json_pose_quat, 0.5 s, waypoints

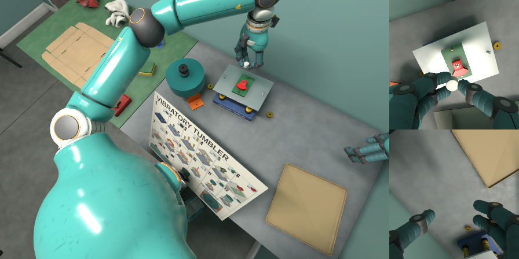R 631 -300 204, 4 19 -98, -98 21 0, 53, tips 0 -36 145, 12 35 147, -12 34 146. L 602 108 228, 0 0 -100, -12 -99 0, 8, tips 0 13 145, 12 -12 146, -12 -12 146. Base. Camera 239 -116 728, 14 31 -94, 75 -65 -10
{"right": {"position": [0.631, -0.300, 0.204], "rotation": [0.073, -0.624, 0.775, 0.061], "gripper": 0.053, "thumb": [0.000, -0.036, 0.145], "index": [0.012, 0.035, 0.147], "middle": [-0.012, 0.034, 0.146]}, "left": {"position": [0.602, 0.108, 0.228], "rotation": [0.002, -0.998, 0.061, 0.000], "gripper": 0.008, "thumb": [0.000, 0.013, 0.145], "index": [0.012, -0.012, 0.146], "middle": [-0.012, -0.012, 0.146]}, "base": [0.000, 0.000, 0.000]}

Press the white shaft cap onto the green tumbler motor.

{"right": {"position": [0.628, -0.277, 0.199], "rotation": [0.090, -0.546, 0.828, 0.095]}, "left": {"position": [0.601, 0.104, 0.213], "rotation": [0.002, -0.998, 0.063, 0.000], "gripper": 0.000, "thumb": [0.000, 0.005, 0.142], "index": [0.012, -0.006, 0.144], "middle": [-0.012, -0.006, 0.144]}}
